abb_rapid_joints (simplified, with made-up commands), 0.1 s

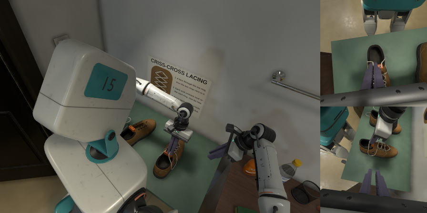R joints 117 55 -104 88 -51 91 110, 455 -236 249, -10 41 -91, 97 25 0, 14. L joints 108 1 -104 79 -54 83 83, 384 -64 148, -25 -5 -97, -20 98 0, 4. Torso joints 300. Base. Camera -52 -315 924, 56 46 -68, 70 -71 9
T_ROB_R: MoveAbsJ [117.5,55.1,-103.8,88.4,-51.2,91.0,110.1], v10, fine, tool0;
T_ROB_R: g_MoveTo 13.6;
T_ROB_L: MoveAbsJ [108.3,1.4,-103.9,78.7,-54.2,82.5,82.8], v10, fine, tool0;
T_ROB_L: g_MoveTo 3.6;
Set_torso [300.0];
Set_base [0.0,0.0,0.0];

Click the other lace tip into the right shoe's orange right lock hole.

T_ROB_R: MoveAbsJ [117.4,55.0,-103.8,88.2,-51.2,91.0,110.0], v10, fine, tool0;
T_ROB_L: MoveAbsJ [107.5,1.3,-104.5,78.8,-54.7,81.8,82.7], v50, fine, tool0;
T_ROB_L: g_MoveTo 0.3;
